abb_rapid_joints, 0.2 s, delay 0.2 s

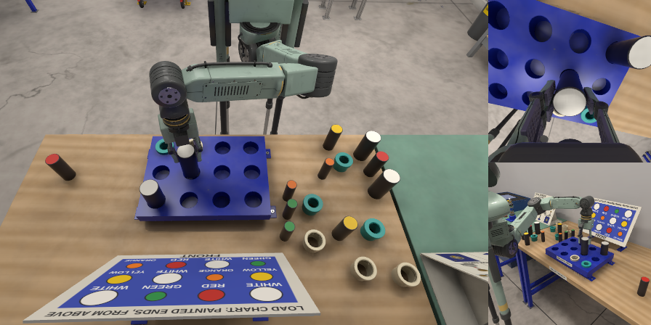R joints -27 112 77 99 -113 -98 -92, 656 -217 157, 1 0 -100, 27 -96 0, 49. Torso joints 618. Base. Camera 1078 -81 770, -54 3 -84, 2 100 3
MoveAbsJ [-27.0,112.1,77.4,98.9,-113.4,-98.1,-91.8], vmax, fine, tool0;
g_MoveTo 48.9;
Set_torso [618.0];
Set_base [0.0,0.0,0.0];

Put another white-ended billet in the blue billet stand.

MoveAbsJ [-27.3,110.8,78.7,100.7,-112.1,-96.5,-92.5], vmax, fine, tool0;
g_MoveTo 39.4;
